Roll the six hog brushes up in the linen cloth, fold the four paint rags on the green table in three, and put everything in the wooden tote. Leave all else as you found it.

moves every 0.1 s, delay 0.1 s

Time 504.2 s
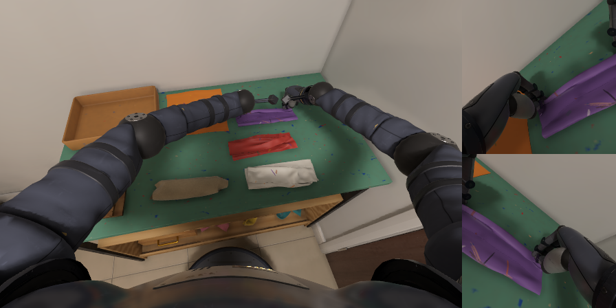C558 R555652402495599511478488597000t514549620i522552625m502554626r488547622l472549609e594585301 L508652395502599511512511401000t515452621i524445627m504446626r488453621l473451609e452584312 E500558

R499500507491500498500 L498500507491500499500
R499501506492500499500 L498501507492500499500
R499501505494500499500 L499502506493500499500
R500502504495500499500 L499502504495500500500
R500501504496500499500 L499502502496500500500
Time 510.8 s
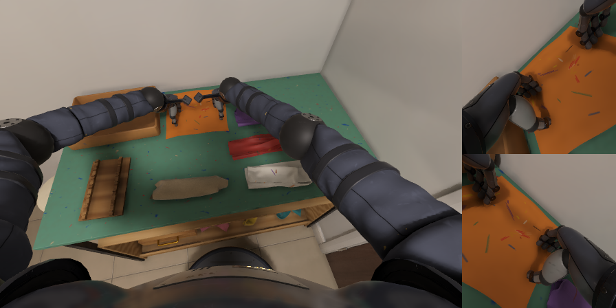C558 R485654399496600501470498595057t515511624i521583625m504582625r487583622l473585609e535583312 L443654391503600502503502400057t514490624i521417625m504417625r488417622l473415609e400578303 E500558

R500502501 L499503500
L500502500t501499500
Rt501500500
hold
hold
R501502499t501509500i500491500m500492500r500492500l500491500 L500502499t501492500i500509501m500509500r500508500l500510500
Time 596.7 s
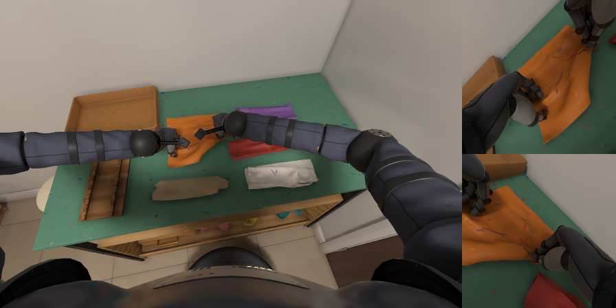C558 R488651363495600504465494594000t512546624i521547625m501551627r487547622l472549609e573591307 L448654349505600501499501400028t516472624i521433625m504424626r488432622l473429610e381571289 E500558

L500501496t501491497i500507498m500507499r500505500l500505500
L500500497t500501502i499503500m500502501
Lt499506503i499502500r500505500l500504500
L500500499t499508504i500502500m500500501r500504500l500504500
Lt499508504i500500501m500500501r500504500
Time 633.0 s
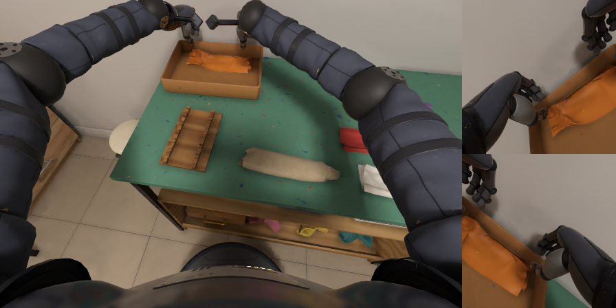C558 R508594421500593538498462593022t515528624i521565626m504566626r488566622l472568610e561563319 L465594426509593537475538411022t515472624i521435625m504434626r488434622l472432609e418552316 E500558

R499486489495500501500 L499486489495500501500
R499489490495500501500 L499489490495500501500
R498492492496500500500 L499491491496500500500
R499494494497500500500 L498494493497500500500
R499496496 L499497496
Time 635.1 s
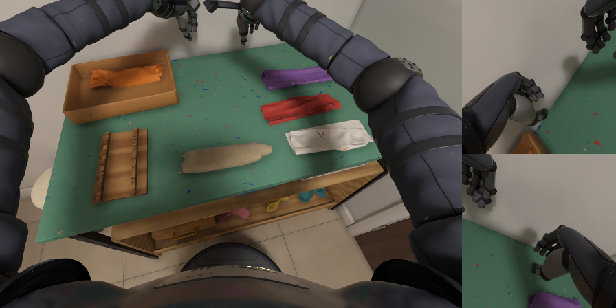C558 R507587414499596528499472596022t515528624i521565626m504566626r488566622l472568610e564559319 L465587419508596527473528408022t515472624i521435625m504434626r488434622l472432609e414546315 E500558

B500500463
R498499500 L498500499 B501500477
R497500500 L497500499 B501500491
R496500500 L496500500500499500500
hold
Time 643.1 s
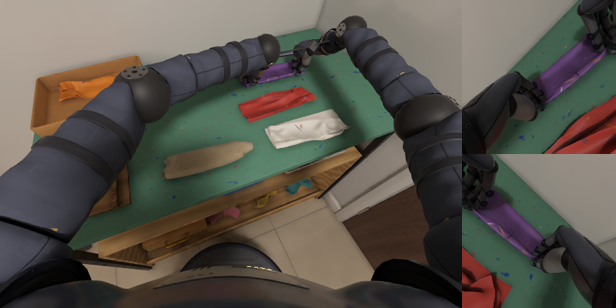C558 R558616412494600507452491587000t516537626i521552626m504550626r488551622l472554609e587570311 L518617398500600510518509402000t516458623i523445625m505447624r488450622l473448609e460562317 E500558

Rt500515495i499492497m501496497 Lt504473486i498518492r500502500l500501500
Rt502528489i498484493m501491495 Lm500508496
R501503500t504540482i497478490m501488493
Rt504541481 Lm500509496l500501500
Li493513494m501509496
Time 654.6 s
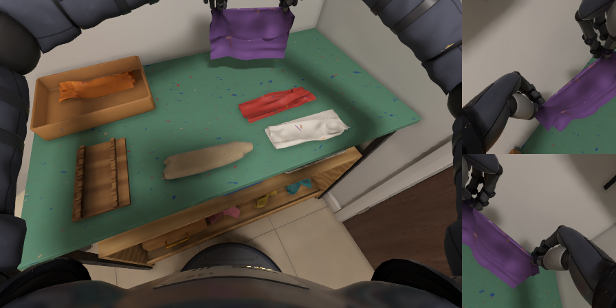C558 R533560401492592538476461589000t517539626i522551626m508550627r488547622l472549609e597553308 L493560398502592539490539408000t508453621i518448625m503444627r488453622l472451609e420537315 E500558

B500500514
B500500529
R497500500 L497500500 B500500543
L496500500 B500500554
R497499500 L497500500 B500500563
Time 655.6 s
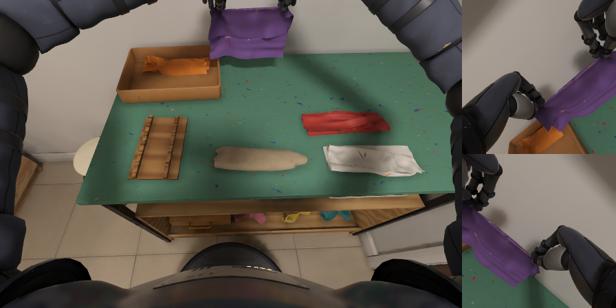C558 R532560402492592538476461589000t517539626i522551626m508550627r488547622l472549609e599553306 L492560398502592539490539408000t508453621i518448625m503444627r488453622l472451609e422537317 E500558

R502500499 B500500548
B500500535
R503500500 L502500500 B500500521
hold
R503500499 L503500500
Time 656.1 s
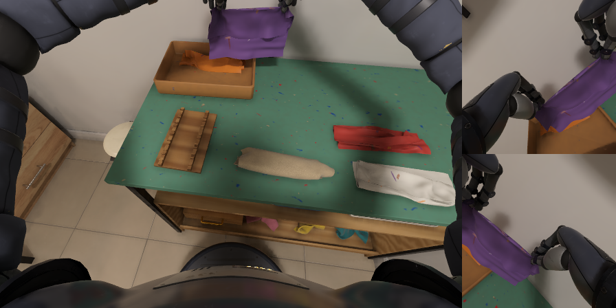C558 R533560402492592538476461589000t517539626i522551626m508550627r488547622l472549609e597553308 L492560398502592539490539408000t508453621i518449625m503444627r488453622l472451609e420537316 E500558

hold
hold
hold
hold
R496500501500501500500 L496500502500501500500
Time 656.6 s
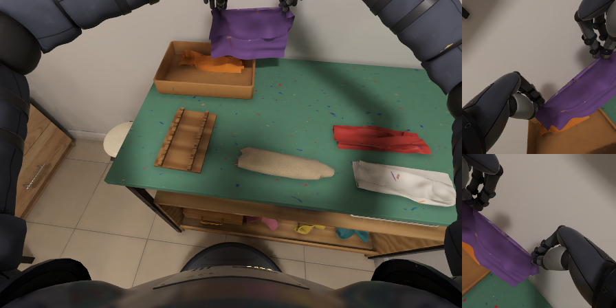C558 R533560401492592538476461589000t517539626i522551626m508550627r488547622l472549609e597553308 L493560398502592539490539408000t508453621i518449625m503444627r488453622l472451609e420537315 E500558

R491500503501502500500 L491500505501502500500
R486500505502502500500 L485500508502502500500
R483500505502503500500 L483500510502503500500
R483500506501504500500 L482500511501503500500
R483500507501503499500 L483500511502503500500
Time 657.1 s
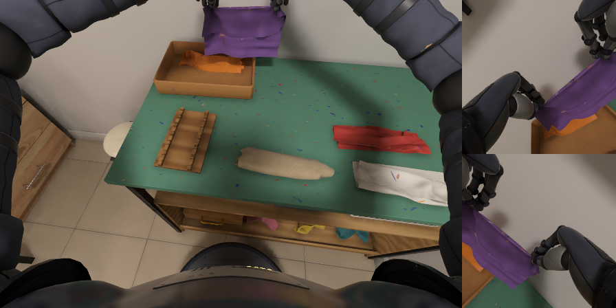C558 R527560404493591541480459589000t517539626i522551626m508550627r488547622l472549609e593554311 L486560402504591541486541410000t508453621i518449625m503444627r488453622l472451609e416538314 E500558

R483500507502503499500 L483500512502503500500
R483500507502503500500 L483501512502503500500
R483501508502503500500 L483501512502503500500
R484502509502503500500 L483501512502503500500
R484502509502503500500 L483501513502503500500
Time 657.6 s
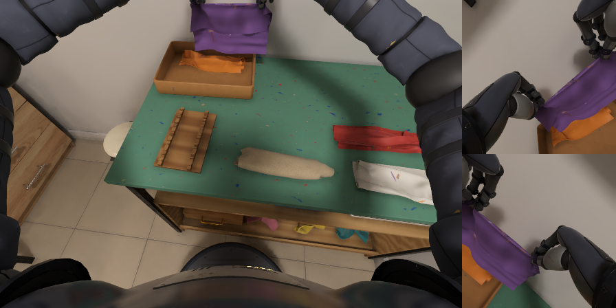C558 R518560408496590543484457589000t517539626i522551626m508550627r488547622l472549609e583553315 L478560408506590543481543412000t508453621i518449625m503444627r488453622l472451609e410541313 E500558

R484501509502503500500 L484502513502503500500e494500497
R485502510503503500500 L484502514502503500500
R486502511503503500500e483497504 L485502514502502500500
R487503512502502500500 L486503514502502500500
R487503512502502499500 L486503515503502500500
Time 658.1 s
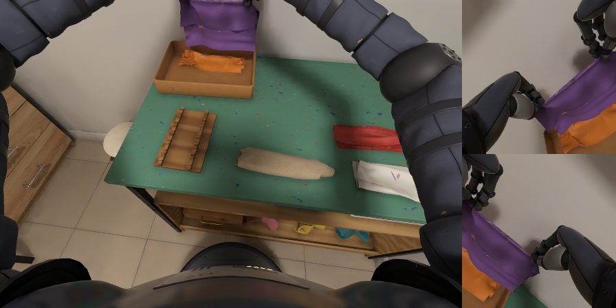C558 R510561413499588547489453588000t517539626i522551626m508550627r488547622l472549609e572552318 L469561416508589546476546415000t508453621i518449625m503444627r488453622l472451609e408542312 E500558

R487504512503501499500 L487504516503501500500
R489505513503501500500 L488505516502500500500
R492508514 L490508516502500500500
R494511513502500500500 L493511515503500499500
R495513512 L494513513
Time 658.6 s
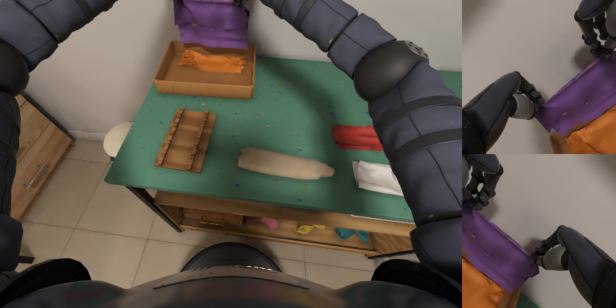C558 R503564421500587550491450586000t517539626i522551626m508550627r488547622l472549609e562552320 L463564425509587549475550417000t508453621i518449625m503444627r488453622l472451609e410545313 E500558

R496514510502500500500 L495514510502500500500
R498513508 L497513508
R499512507501500500500 L498511507
R500509506 L499509506501500500500
R500508505501500500500 L499508504
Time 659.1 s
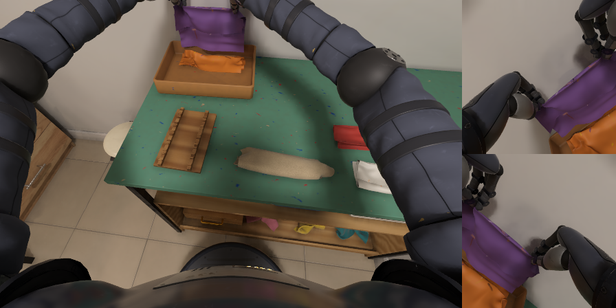C558 R501571426500585552491448585000t517539626i522551626m508550627r488547622l472549609e556555320 L460571430510585552475552419000t508453621i518449625m503444627r488453622l472451609e413549314 E500558

hold
R500501500
hold
hold
hold
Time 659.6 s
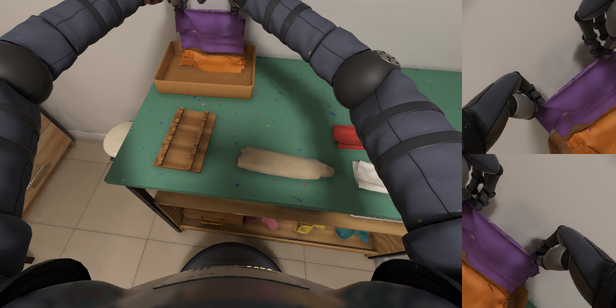C558 R501573428500585553491447584000t517539626i522551626m508550627r488547622l472549609e554556320 L460573432510585552475553419000t508453621i518449625m503444627r488453622l472451609e414550315 E500558

hold
hold
L500500500
R501501499 L500501499
R502505498 L501505498
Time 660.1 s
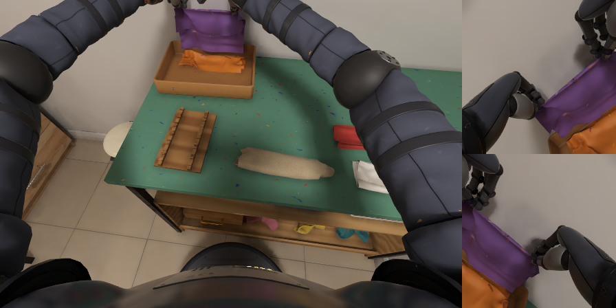C558 R501573428500585553491447584000t517539626i522551626m508550627r488547622l472549609e554556320 L460573432510585552475553419000t508453621i518449625m503444627r488453622l472451609e414550315 E500558

R503509496499500500500 L502509496499500500500
R503511494498500500500 L502512494
R501512491498500500500 L501513492498500501500
R500513489498500500500 L500512489497500501500
R499512488498500500500e510504499 L498511487e488501495
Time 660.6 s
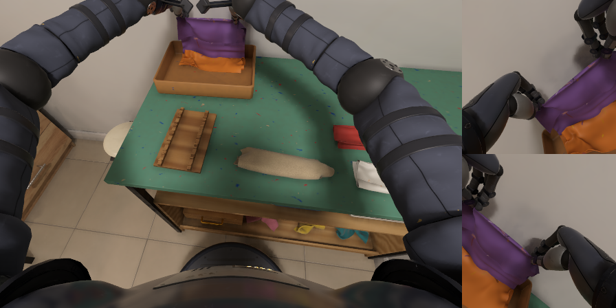C558 R502578425500586551491449586000t517539626i522551626m508550627r488547622l472549609e558559319 L461578429510586551475551418000t508453621i518449625m503444627r488453622l472451609e412553314 E500558

R499510487498500500500 L498511486498500500500
R499510486497500500500 L498510486497500500500
R499511486497500500500 L498510486497500500500
R499510487497500501500 L498510487498500500500
R499510486 L498510487498500500500
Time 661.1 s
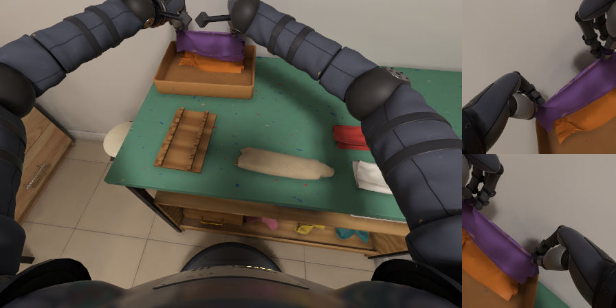C558 R501585417500588547491453588000t517539626i522551626m508550627r488547622l472549609e563563319 L460585421509588546475547415000t508453621i518449625m503444627r488453622l472451609e406554311 E500558

R499510486498500500500 L498510486497500500500
R499510487497500500500 L499510486497500501500
R499509487497500500500 L499509487497500501500
R499508487497500500500 L498509488
R499507489 L498507489498500500500
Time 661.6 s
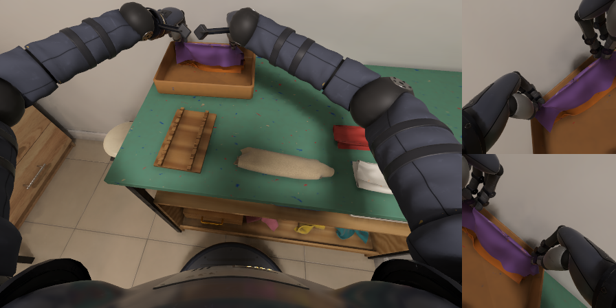C558 R500590410499590543492457590000t517539626i522551626m508550627r488547622l472549609e566567317 L460590414509590542475543413000t508453621i518449625m503444627r488453622l472451609e401557308 E500558

R499506491499500500500 L499506490
R500505493499500500500 L499505493499500500500
hold
hold
R500500500
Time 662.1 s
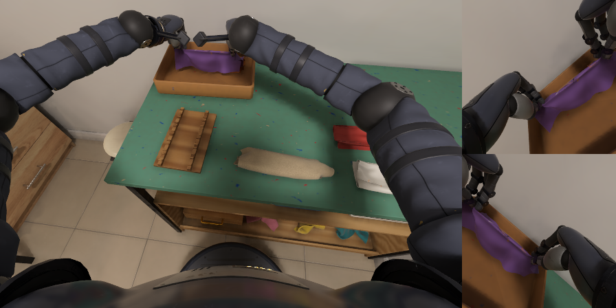C558 R500593406499591541492459591000t517539626i522551626m508550627r488547622l472549609e568569317 L459593410509591541475541413000t508453621i518449625m503444627r488453622l472451609e398558306 E500558

hold
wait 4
R501503502 L500503501
R501507504 L500507504
R501511506 L501511507
R501512509 L501512509
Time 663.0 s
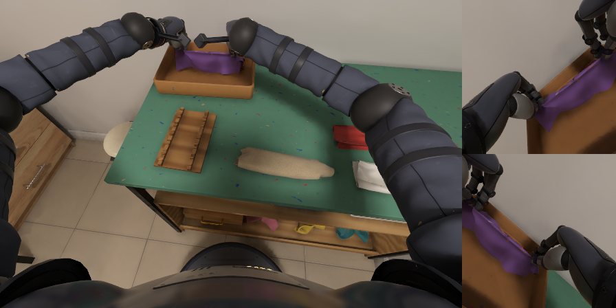C558 R500595407499591541492459591000t517539626i522551626m508550627r488547622l472549609e568569317 L459595411509591540475541413000t508453621i518449625m503444627r488453622l472451609e398559307 E500558

R502511511 L501511510
R502510511 L501511511
R502510512e494500500 L501510513501500500500
R502510513501500500500e493499501 L501509514
R502509514 L501509513501500500500
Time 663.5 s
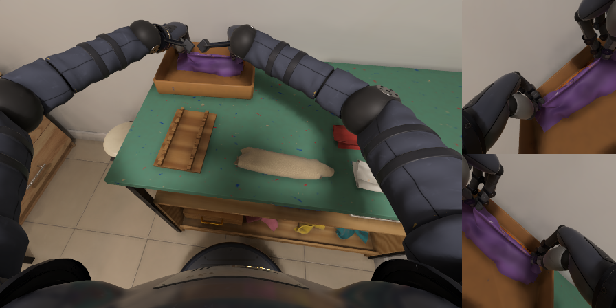C558 R500601413499591541492459591000t517539626i522551626m508550627r488547622l472549609e564571317 L460601417509591541475542413000t508453621i518449625m503444627r488453622l472451609e404562309 E500558

R502509514501500500500 L501509513e514500507
R502508513 L501509513501500500500
R502509513501500500500 L501508514
R502508513 L501509514501500500500
R502508513501500500500 L502507513
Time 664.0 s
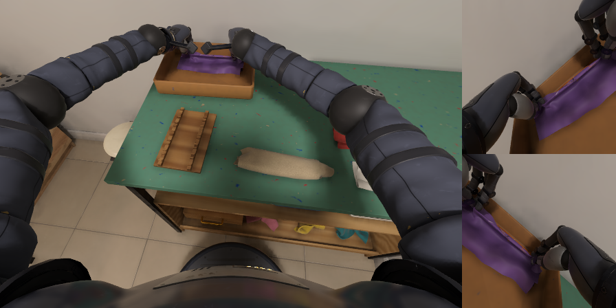C558 R501607421499591542491458590000t517539626i522551626m508550627r488547622l472549609e558571317 L461607425509590542474543413000t508453621i518449625m503444627r488453622l472451609e412563313 E500558

R502506512 L501507512
R502505511501500500500 L501506511
R502504509 L501505509
R501503507501500500500 L500503507501500501500
R501501504 L500501504
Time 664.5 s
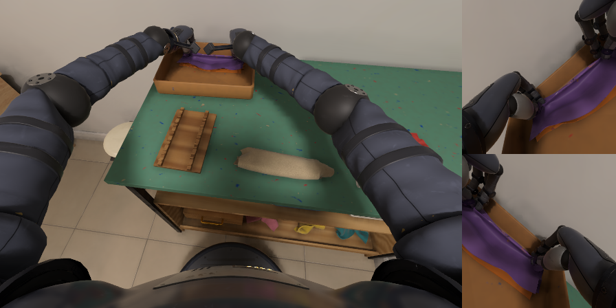C558 R502610427499590543491457590000t517539626i522551626m508550627r488547622l472549609e550571317 L461610431509590542474543414000t508453621i518449625m503444627r488453622l472451609e422564316 E500558

hold
L500500500
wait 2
Rt502534485i497482492m497490494r500502500l500502500 Lt509481490i502513494m502510494r499497500l499497500
R500499500t500515494i499498499m497500497r499511501l499509501 L500499500t508498498i503500499m502501497r500493500l499491501
R500498500t499494498i499511500m497513499r500515500l499516501 L500498500t507515502i502487501m501491498r499483500l498483501
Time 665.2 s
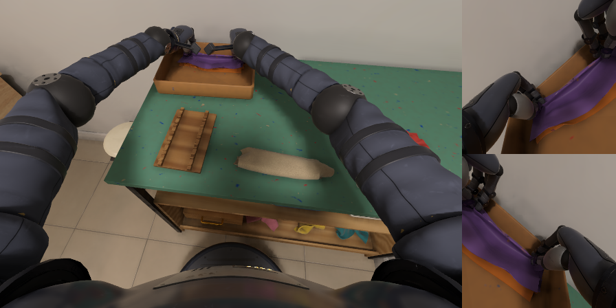C558 R502610428499590544491456589000t516539626i522552626m508550627r488548622l472550609e549570317 L461610432509590543474544414000t509453621i520449625m503443627r487452622l472450609e424565316 E500558

Rt499486499i499514500m498516499r500515500l500516500 L500497500t506521503i500483501m500489499r499479501l500483500
R500498500t499483498i499516499m497516499r501509499 L500498500500500499500t506523504i500482501m500489499r500486500l501489499
R499497500t499488500i500510499m498509500r500508500l501506499 L501498500t501512502i500492500m500495500l501494499
Rt500496499i500504499m499503500l501504499 L500498499t500503501i500498500r501499499l501496499
R499498499 Lt499499500
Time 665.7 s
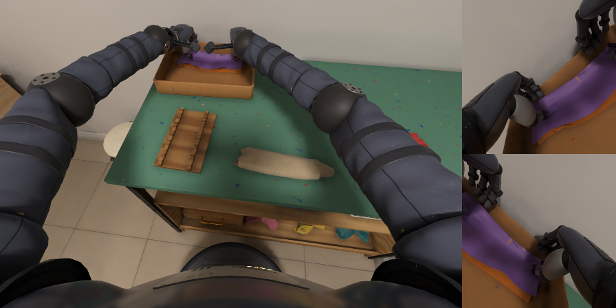C558 R502609428499590544491456589029t515525624i521569625m503568625r488567622l472568609e549570317 L461609432509590543474544414029t516476625i521431625m504432625r487432622l472432609e423564316 E500558

R500497499t500501500i500499500r500501500l500502500 L500497500
R501495500 L501495500
R500490500 L501490500
R499485499 L500484499
R499481497499500500500 L499480497
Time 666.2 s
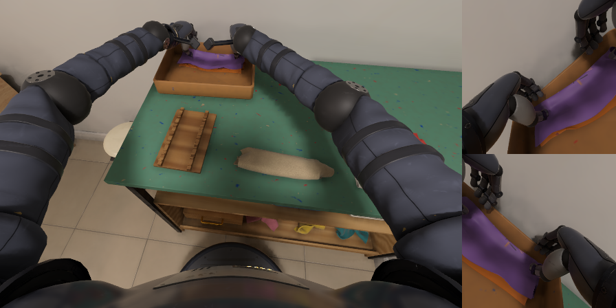C558 R502606428499590544491456589028t515525624i521568625m504568625r488569622l472571609e550569317 L462606431509590543474544414027t515474624i521432625m504432625r488432621l472429609e422563316 E500558

R500480494 L499480494499500500500
R500480493498500500500 L499480492498500500500e488486499
R499481491497500500500 L499480491498500501500e488484499
R498482489497500500500 L499482489497500501500
R499483488496500500500e511489501 L498484488496500500500
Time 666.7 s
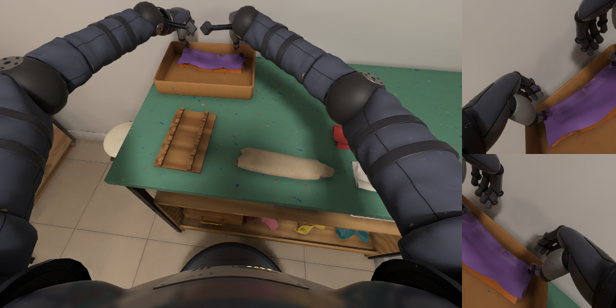C558 R501595424499591541491459591027t515526624i521568625m504568625r488569622l472571609e554565319 L461595428509591541474541413027t515474624i521432625m504432625r488432621l472429609e416556315 E500558

R499484487495500501500 L499484487495500500500
R499485485495500501500 L499485485494500501500
R498487485495500501500 L498486485494500501500
R498488485494500500500 L498489485494500500500
R498491486494500500500 L498491486495500500500
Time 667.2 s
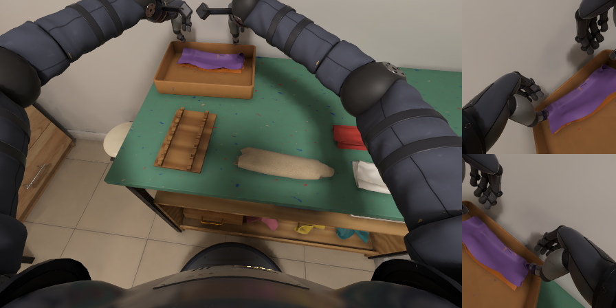C558 R501588417498594534492466594027t515526624i521568625m504568625r488569622l472571609e560561319 L460588421508594533474533409027t515474624i521432625m504432625r488432621l472429609e410550313 E500558

R498493487495500501500 L499493487495501501500
R499494489496500501500 L500494489496501500500
R500495492497500500500 L500495491497500500500
R500497495497500500500 L499497494
R499499498 L499499498499500500500
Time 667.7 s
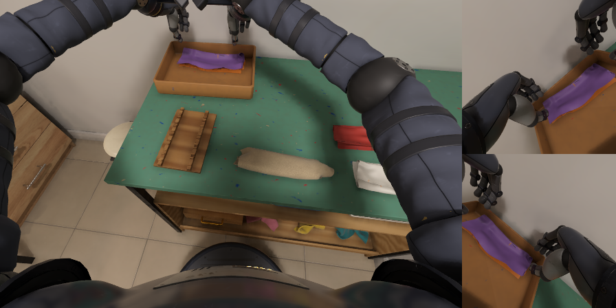C558 R500584410498597526492474596027t515526624i521568625m504568625r488569622l472571609e562559319 L459584414507597525474526407027t515474624i521432625m504432625r488432621l472429609e406547311 E500558

L500500500499500500500
hold
hold
B500500496
B500500486
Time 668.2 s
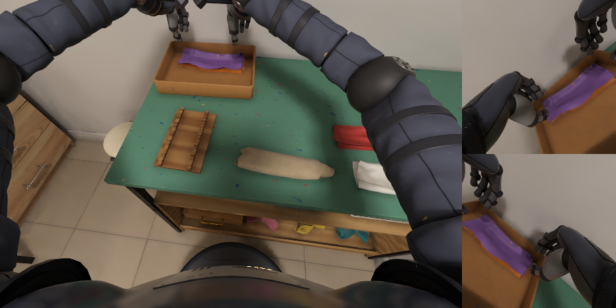C558 R500584409497597524492476597027t515526624i521568625m504568625r488569622l472571609e561558319 L459584413507597524474525407027t515474624i521432625m504432625r488432621l472429609e406547311 E500558

B500500472
R503500500 L503500500 B500500458
R504500500 B500500447
L503500500 B500500438
R502500499 B500500432
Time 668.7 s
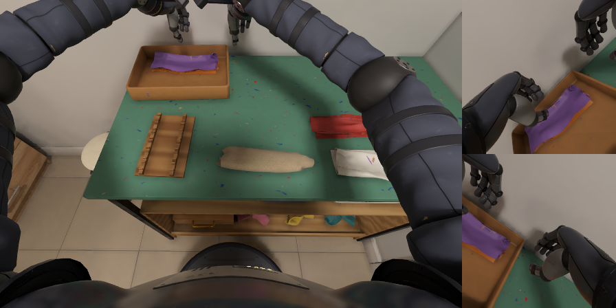C558 R500584409498597524492476597027t515526624i521568625m504568625r488569622l472571609e559558321 L460584413507597524474525407027t515474624i521432625m504432625r488432621l472429609e404547309 E500558

B500500428
B500500428
B500500430
B500500435
B500500443
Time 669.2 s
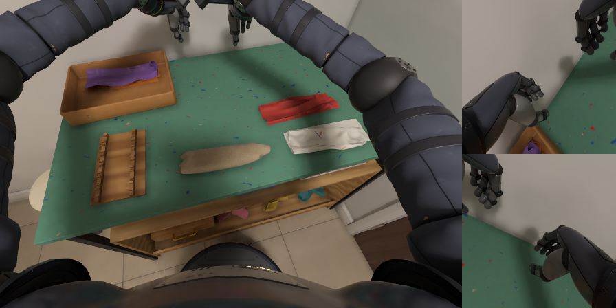C558 R501584409497597524492476597027t515526624i521568625m504568625r488569622l472571609e562559319 L460584413507597524474525407027t515474624i521432625m504432625r488432621l472429609e406547311 E500558

B500500454
R498499500 B500500466
L498500499 B500500479
R497500500 L497500499 B500500492
hold
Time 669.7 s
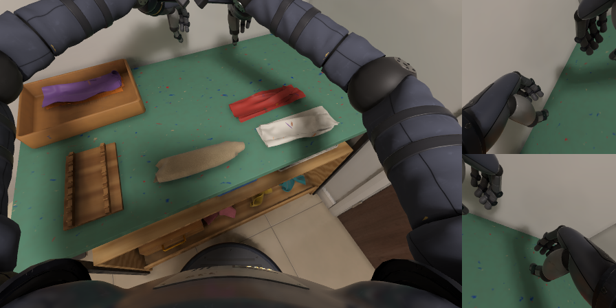C558 R500584409497597524492476597027t515526624i521568625m504568625r488569622l472571609e561559319 L460584413507597524474525407027t515474624i521432625m504432625r488432621l472429609e406547311 E500558

R498500499 L498500500
hold
hold
R502500499 L502500499
R507502495499498500500 L508502492499498500500
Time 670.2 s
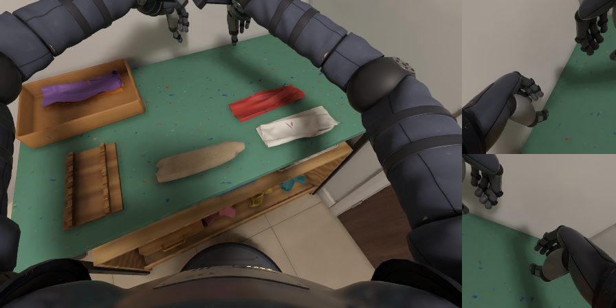C558 R500584409497597524492476597027t515526624i521568625m504568625r488569622l472571609e561559319 L459584413507597524474525407027t515474624i521432625m504432625r488432621l472429609e406547311 E500558

R515504491499495500500 L515504484499495500500
R523505488499493500500 L523504478499492500500
R527505485498492500500 L528505473498491500500
R528507484497491499500 L531506470497491500500
R529507484497491499500 L531507470497491500500
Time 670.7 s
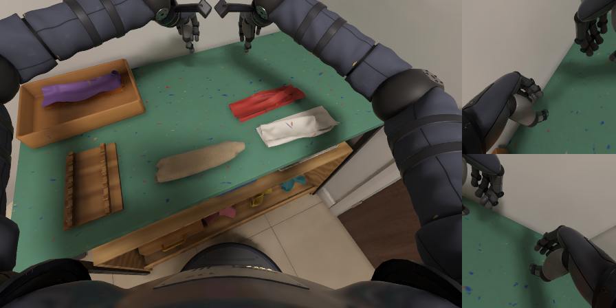C558 R510587403495598521481478596027t515526624i521568625m504568625r488569622l472571609e574562317 L470587402505597522485522404027t515474624i521432625m504432625r488432621l472429609e406546311 E500558

R530507483497491500500 L531508470497491500500e514495506
R530507483497491500500 L531508470497490500500
R530508483497491499500 L532506470497490500500
R529507483498491499500e531501483 L531507469497490500500
R529507484498491500500 L530508469497490500500
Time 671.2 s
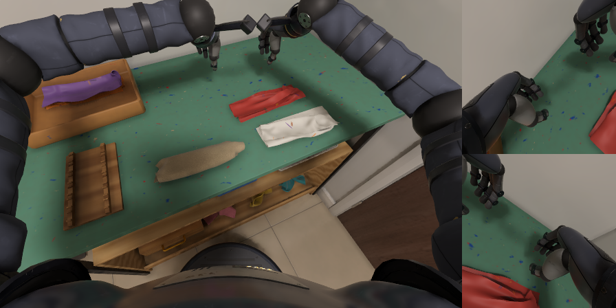C558 R525590394494598516466483592027t515526624i521568625m504568625r488569622l472571609e592566309 L486590387502598518502518402027t515474624i521432625m504432625r488432621l472429609e414545315 E500558

R530507484497491500500 L530508470497491500500
R529507484497491500500 L530507471497491500500
R526507485497491499500 L529506473497491500500e531499506
R523506487498493499500 L525505476498493500500e527498504
R520504489498494500500 L521505480498494500500
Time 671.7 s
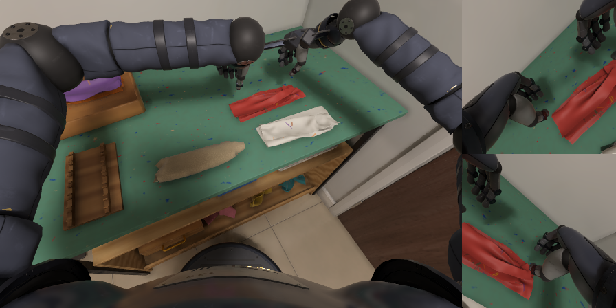C558 R542594385493599511449487585027t515526624i521568625m504568625r488569622l472571609e607567299 L504594369499599513521513403027t515474624i521432625m504432625r488432621l472429609e429546319 E500558

R516504490498495500500 L517504483498495500500
R512503493499496500500 L513503487499496500500
R507502496 L506502493499497500500
hold
L500500500
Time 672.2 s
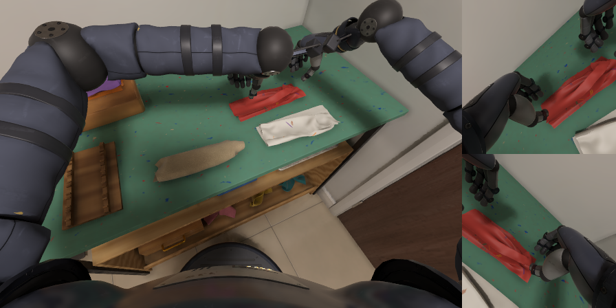C558 R549595381492599508443488582027t515526624i521568625m504568625r488569622l472571609e612567294 L510595362498599511529511405027t515474624i521432625m504432625r488432621l472429609e438546320 E500558

hold
R500501499 L501501499
R502507497499499499500e501499498 L503507495
R503514495499498499500e503501495 L506514491499501500500
R504521494499497500500e504505494 L508521490
